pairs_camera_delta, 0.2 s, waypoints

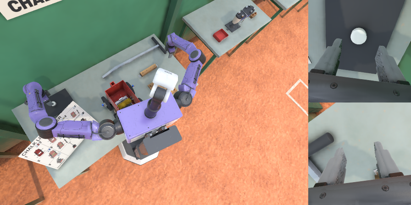R 135 -447 1475, -6 30 95, 32 91 -26, 50. L -774 -15 1179, -14 33 93, -61 -77 18, 60. Base. Camera 1321, 15 -32 -93

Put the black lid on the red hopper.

R: position x=+0 y=+0 z=+0 rotation rx=+0.2 ry=+0.1 rz=+0.0 | L: position x=-3 y=+2 z=+6 rotation rx=+0.1 ry=-0.6 rz=-0.1 | base forward=+0 left=+0 turn_left=+0.0
